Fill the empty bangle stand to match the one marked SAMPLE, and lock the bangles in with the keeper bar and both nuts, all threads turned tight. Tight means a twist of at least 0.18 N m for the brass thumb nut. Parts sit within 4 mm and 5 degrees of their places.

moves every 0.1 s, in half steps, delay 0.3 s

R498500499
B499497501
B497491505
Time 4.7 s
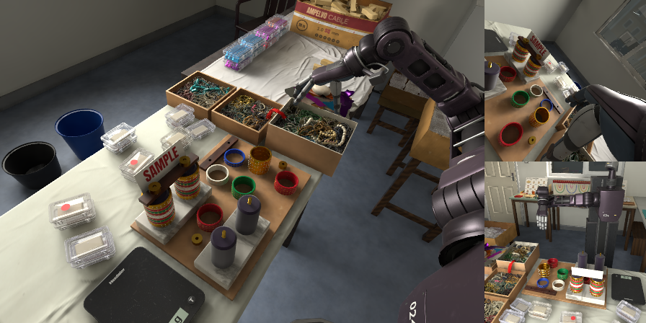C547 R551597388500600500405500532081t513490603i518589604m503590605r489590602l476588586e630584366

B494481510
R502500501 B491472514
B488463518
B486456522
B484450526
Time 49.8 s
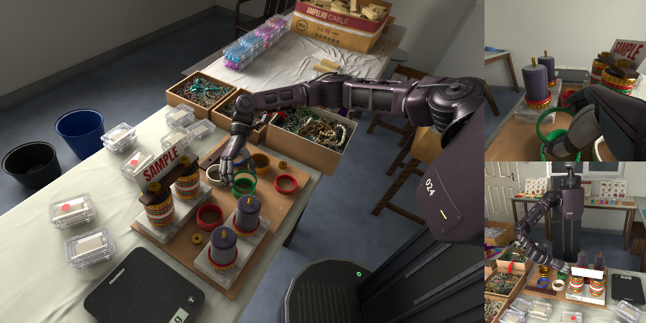C547 R511650373538577449426492433067t516501605i518585605m504577605r489585602l477585587e574608421

R486420428
R484432420500504500500
R481448413500504500500e458478472
R480470403499504502500
R479492400499504502500
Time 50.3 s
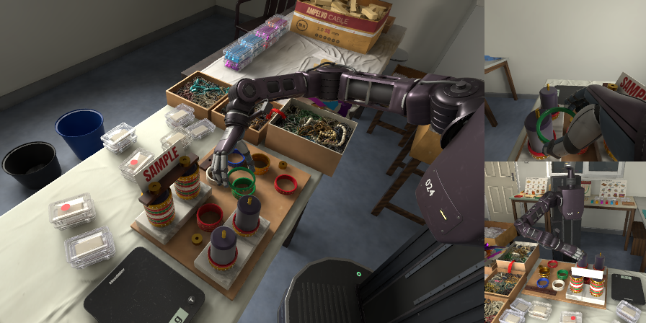C547 R506626355537576447424493436067t516501605i518585605m504577605r489585602l477585587e568601420

R480508403500504500500
R481516413500504500500
R487520433
R492520455
R497512477499502502500
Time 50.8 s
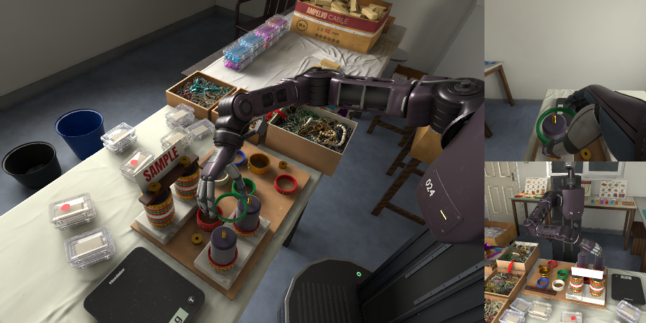C547 R500622330536576446422493438067t516501605i518585605m504577605r489585602l477585588e556599409

hold
hold
hold
R501518503
R500534504502502501500
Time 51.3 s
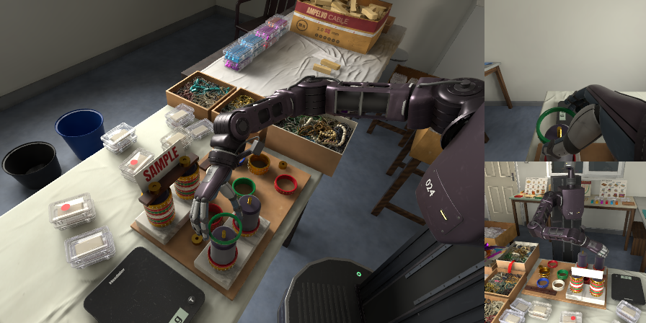C547 R498626322535576445421492439067t516501605i518585605m504577605r489585602l477585587e552601403

R501536503
R503532499e503510499
R503526499
R501526498
R501536498
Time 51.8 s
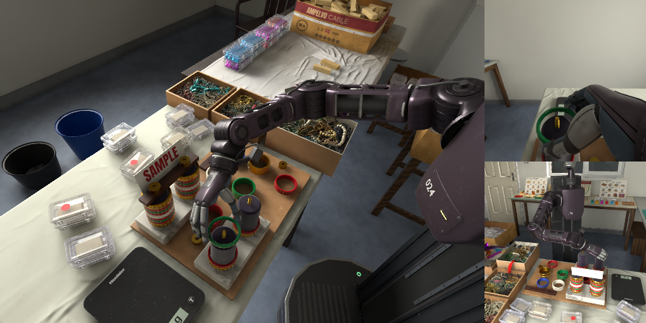C547 R498631323534577445420492440067t516501605i518585605m504577605r489585602l477585587e553604403

R504550498
R503558499t498502500m498498500
R502562497t497500499m497500500
R502554497t497496499m497506500
R504540498t499498499m499503500
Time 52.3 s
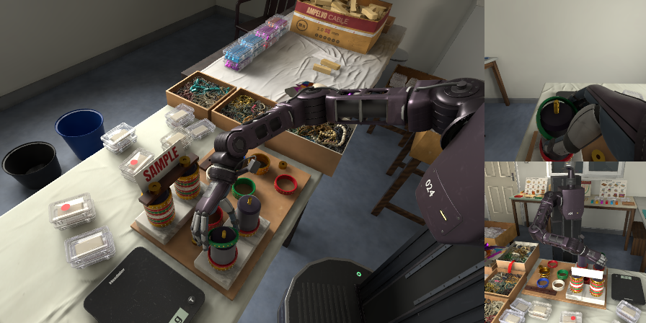C547 R498642323534576445420492440060t515506605i518585605m505572605r489585602l477585588e554608401

R504522498t500499500m501501500
hold
hold
hold
R501498498
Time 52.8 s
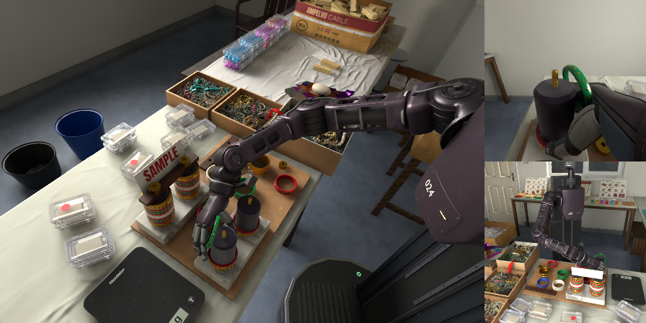C547 R498652323534576445420492440066t513503604i517587605m503577605r489585602l477585588e556614398

hold
hold
hold
hold
hold
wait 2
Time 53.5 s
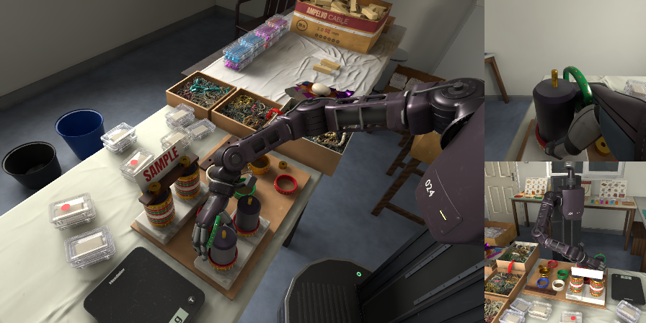C547 R497652323534577445420492440066t513503604i518586605m503577605r489585602l477585588e556614398

R504500498
hold
hold
hold
hold
hold
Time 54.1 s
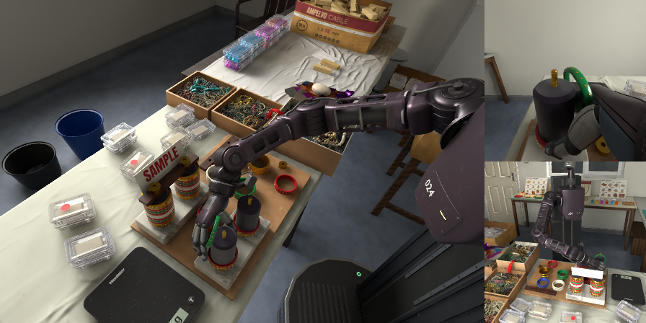C547 R497652323534576445420492440066t513503604i517586605m503577605r489585602l477585588e556614398

hold
hold
hold
hold
hold
hold
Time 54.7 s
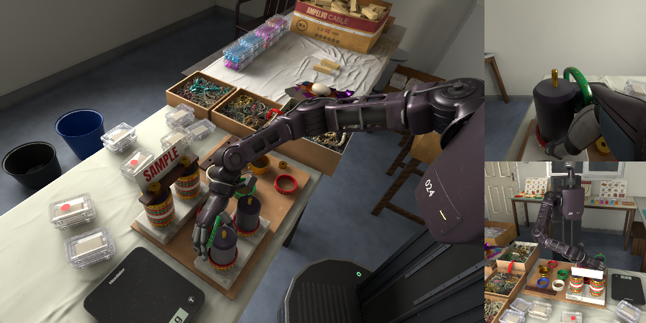C547 R498652323534576445420492440066t513503604i517586605m503577605r489585602l477585588e556614398

hold
hold
hold
hold
hold
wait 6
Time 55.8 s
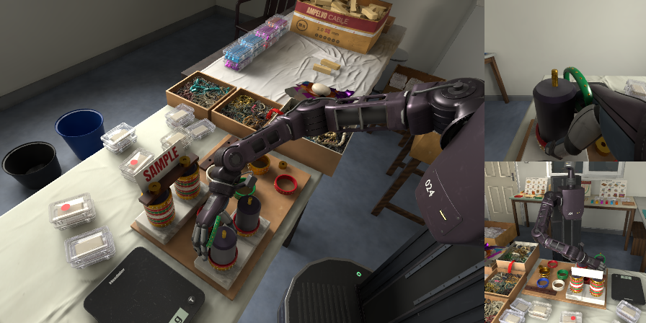C547 R498652323534576445420492440066t513503604i517586605m503577605r489585602l477585588e556614398

hold
hold
hold
hold
hold
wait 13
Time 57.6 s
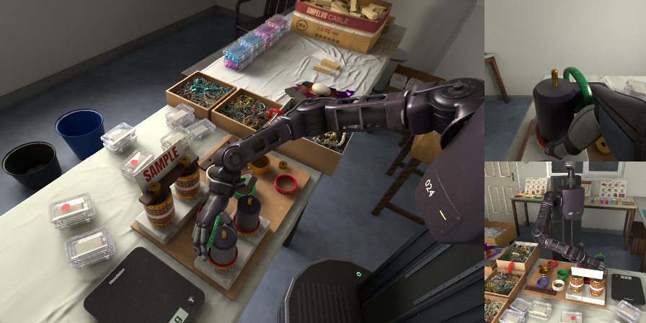C547 R498652323534576445420492440066t513503604i517586605m503577605r489585602l477585588e556614398

hold
hold
hold
hold
hold
hold
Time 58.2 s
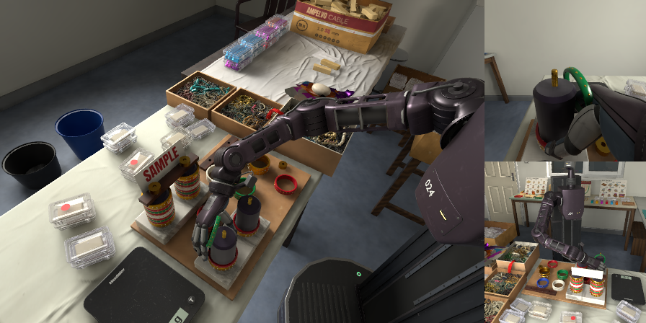C547 R498652323534576445420492440066t513503604i517586605m503577605r489585602l477585588e556614398

hold
hold
hold
hold
R504496498
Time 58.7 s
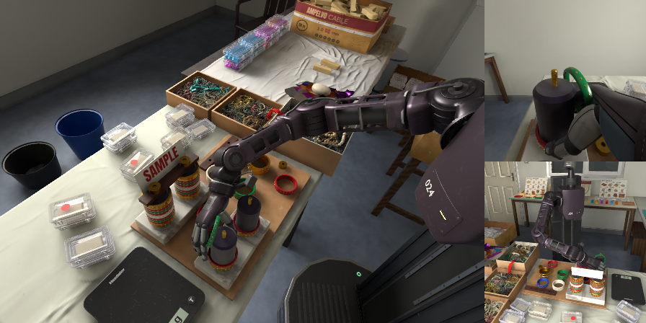C547 R497652323534576445420492440066t513503604i517586605m503577605r489585602l477585588e556614398

R504494498
R504492498
R504492498
R505492499
R505492499
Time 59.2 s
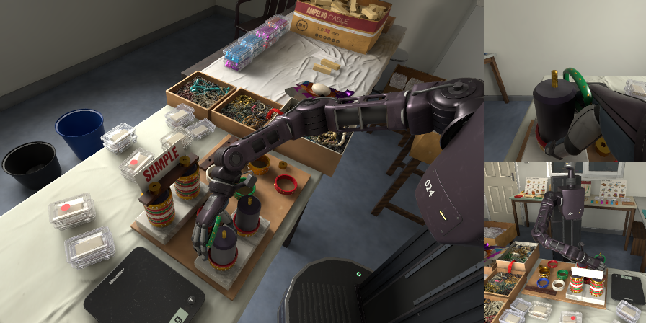C547 R498652323534576445420493440066t513503604i517586605m503577605r489585602l477585587e556614398

R504490498
R505490496
R505490496
R504492498
R504494498
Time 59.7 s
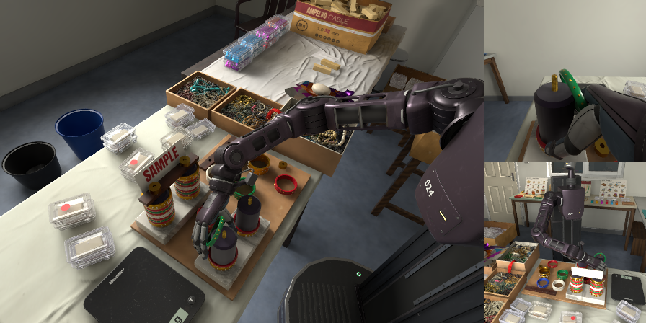C547 R498651323534576445420493440066t513503604i517587605m503577605r489585602l477585588e556613399

hold
hold
hold
hold
hold
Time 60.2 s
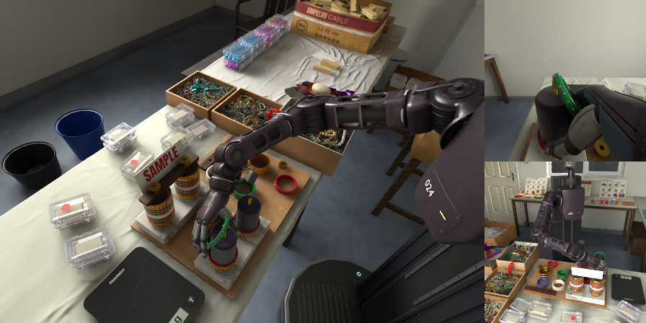C547 R498649323534576445420493440066t513503604i517587605m503577605r489585602l477585588e556613399

hold
hold
hold
hold
hold
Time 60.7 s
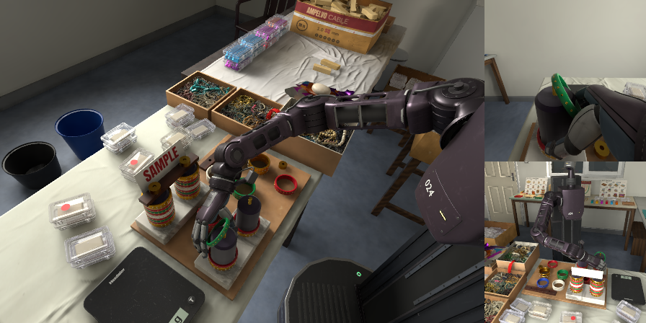C547 R498649323534576445420493440066t513503604i517587605m503577605r489585602l477585588e556613399

hold
hold
hold
hold
hold
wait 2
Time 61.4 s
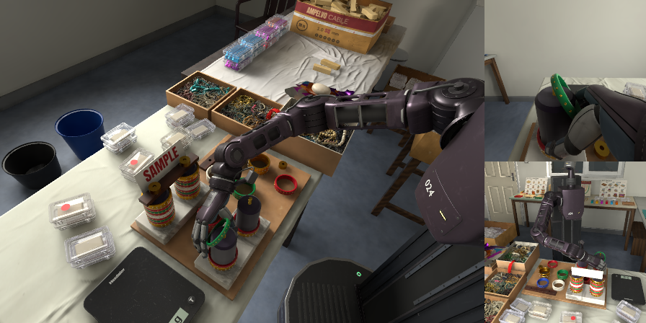C547 R498649323534576445420493440066t513503604i517587605m503577605r489585602l477585588e556613399

hold
hold
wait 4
R504496498
R505494499
R505492499
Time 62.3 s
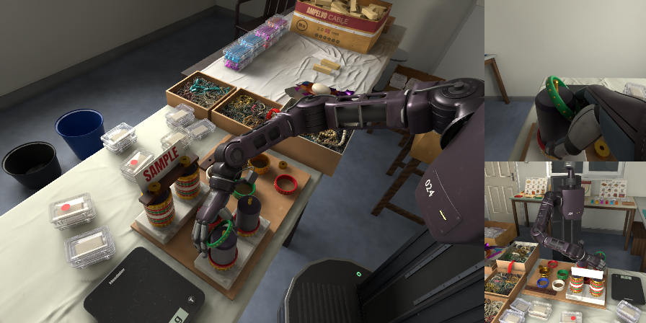C547 R498649323534576445420492440066t513503604i517587605m503577605r489585602l477585588e556613399

R507490497
R507488497
R505488499
R505490499
R505490496
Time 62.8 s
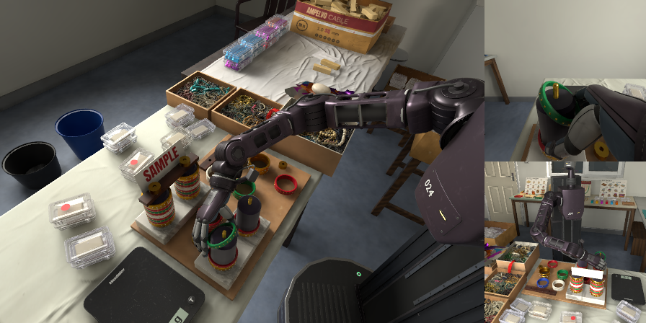C547 R498647323534576445420493440067t513503604i517587604m503577605r489585602l477585588e556612400

R505490496
R505492496
hold
hold
hold
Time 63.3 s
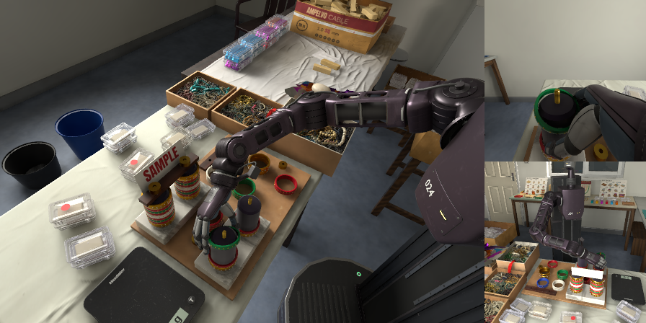C547 R499645323534577445420492440066t513503604i517587605m503577605r489585602l477585588e556611401

R504494498
R502490497
R502486497
R501486494499498502500
R500488493
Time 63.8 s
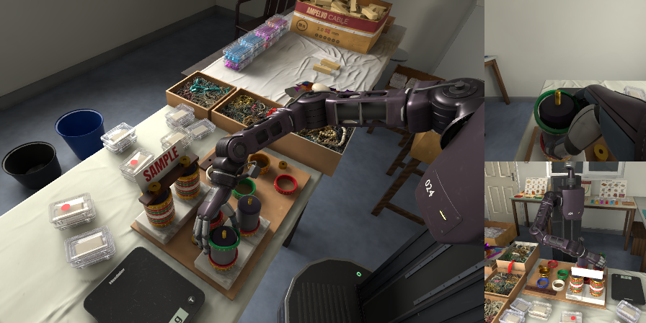C547 R499644323534577445420493440066t513503604i517587605m503577605r489585602l477585588e556611401

R500488493
hold
hold
Rt501501500
hold
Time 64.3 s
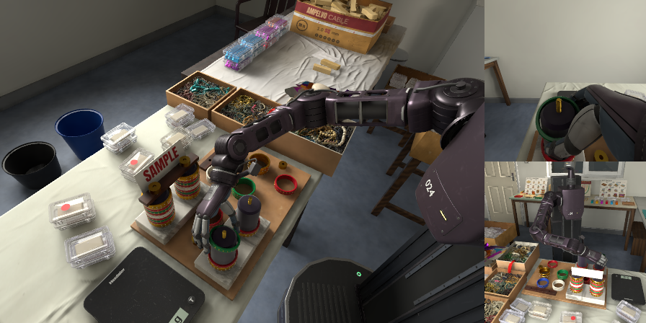C547 R498641322534576445421492439066t513503604i518585605m503577605r489585602l477585588e555609400

hold
R501510498t500501501
R501520498
R502526497
R502526497t500502500
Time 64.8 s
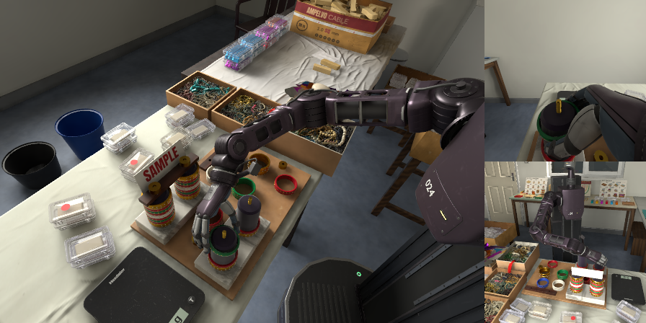C547 R498641322534576445421492440066t514503604i518585605m503577605r489585602l477585588e555609401

R501526498
R501526498t500502499
R501526498t500503499
R502522497t501504499
R501514498
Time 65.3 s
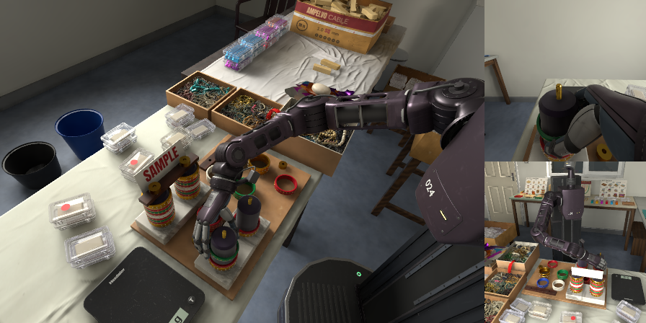C547 R498647322534576445421492439065t514503605i518585605m503577605r489585602l477585588e556613399

Rt500501500
Rt499499500
Rt499498501
hold
Rt500501500
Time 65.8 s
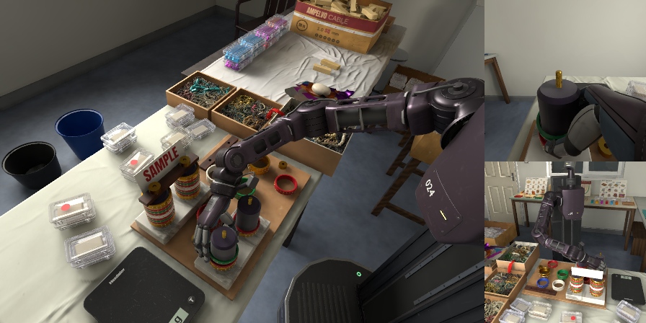C547 R498652322534576445421492440064t514504604i518586605m503577605r489585602l477585587e556615397

Rt501501499i500501500m500501500r500501500l500501500
Rt501498499i500504499m500504500r500504500l500502499
Rt501495500i500504499m500506500r500505500
Rt500490500m500507500l500502499
Rt499493501m500504500r500499500
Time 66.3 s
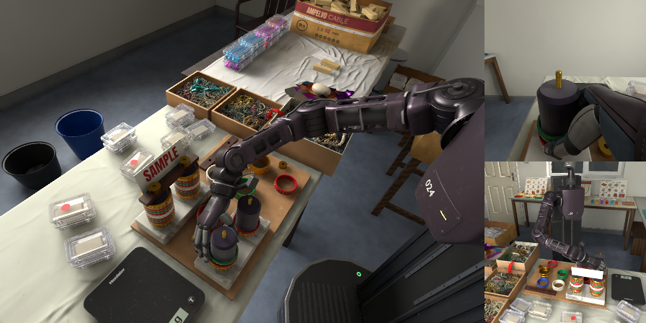C547 R498652322534576445421492440067t514503604i518587605m503577605r489585602l477585587e556615397

Ri500498501r500495500l500499500
R501494498t499500500i500495501r500496500l500497501
R501468498t499501500l500498501
R501436498l500498501e490464520
R503408499e486448527
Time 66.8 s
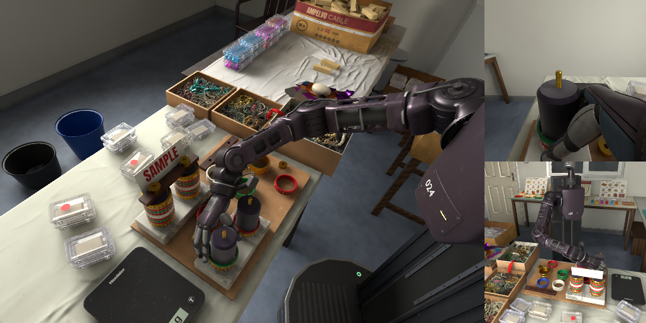C547 R498652322534576445421492440081t514493604i518589604m503584605r489587602l477586587e556615397

R504396505500504500500
R510402522501514498500
R515416544501526498500
R520446559500534500500
R523476566500536500500
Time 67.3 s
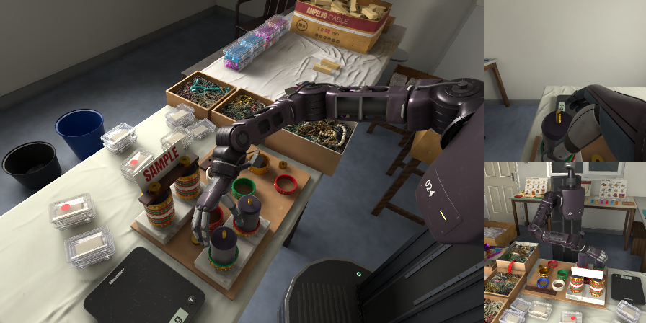C547 R499635323533577445420492440078t513494604i518584605m503584605r489585602l477583588e554606403

R522494567498538499500
R521500565498538499500
R522508563500538500500
R521516557500538500500
R520524555500540500500
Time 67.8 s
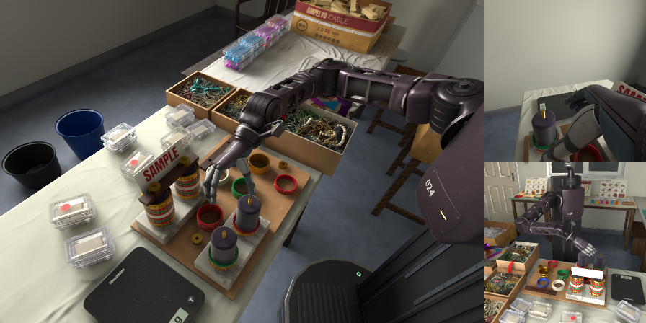C547 R503623340513577437405492470078t513494604i518584605m503584605r489585602l477583588e565597420

R520532552500540500500
R516544550500538500500
R517548545500538500500
R517552545500540500500
R515552544500540500500
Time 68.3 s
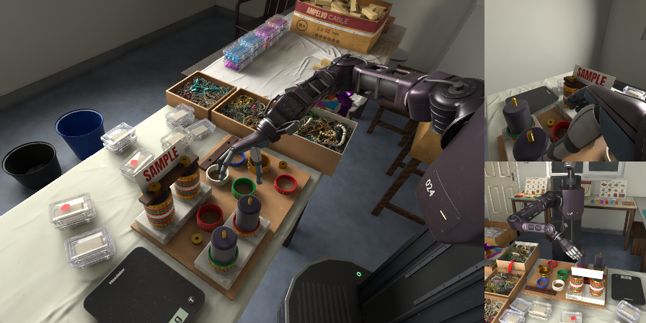C547 R507628354492577436400492502078t513494604i518584605m503584605r489585602l477583588e581598430

R515552544500540500500
R515552544500540500500
R514552542500538500500e527522498
R513550536500534500500
R511546528503526499500
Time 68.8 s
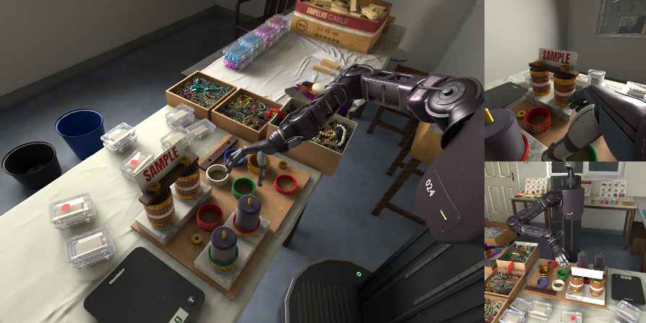C547 R511642368469576443409492540078t513494604i518584605m503584605r489585602l477583588e592605431

R507538519503518499500
R502522508500510500500
hold
hold
hold
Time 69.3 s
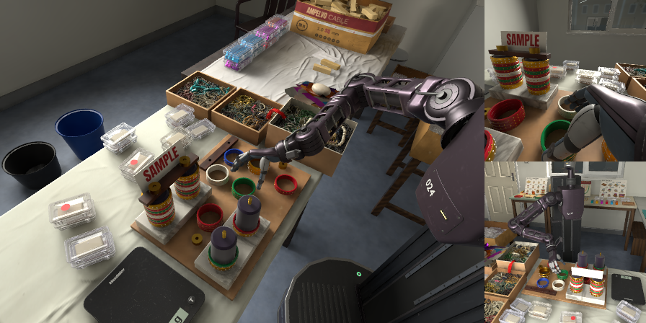C547 R513653376457577452420492560078t513494604i518584605m503584605r489585602l477583588e598611430

R503518499
R504534498
R504538498
R501530498
R501516498
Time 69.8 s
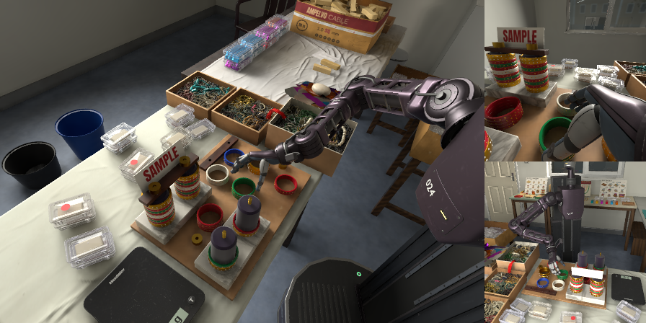C547 R514657376456576453421492561078t513494604i518584605m503584605r489585602l477583588e598613429

hold
R501500498
hold
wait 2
Rt502509500m500492500
hold
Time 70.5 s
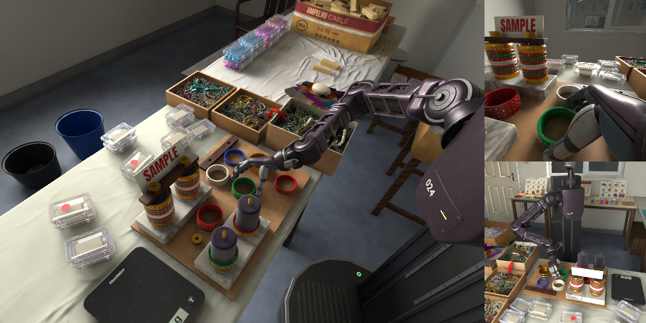C547 R514662376456576453421492561078t513494604i518584605m503584605r489585602l477583588e599616428

hold
Rt500504500m501497500
Rt500505500m501495500
Rt500507500m501492499
Rt500508500m501491499
Rt500509501m501489499
